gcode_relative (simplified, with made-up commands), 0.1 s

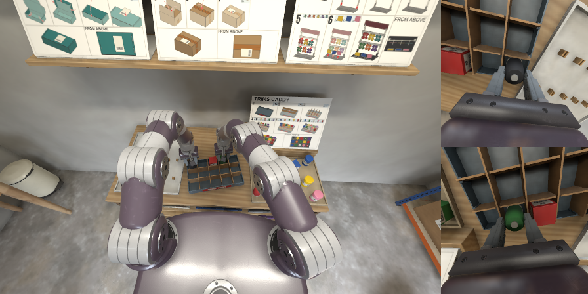R 529 9 901, 1 0 -100, -21 98 0, 42. L 492 188 901, -1 1 -100, -21 98 1, 41. Base. Camera 16 4 1755, 57 2 -82, 4 -100 0

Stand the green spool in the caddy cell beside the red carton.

T1 G91 G1 X0.2 Y-0.8 Z-2.5 A0.0 B0.0 C0.0 S30.0
T2 G91 G1 X0.2 Y0.8 Z-2.6 A0.0 B0.0 C0.0 S29.7
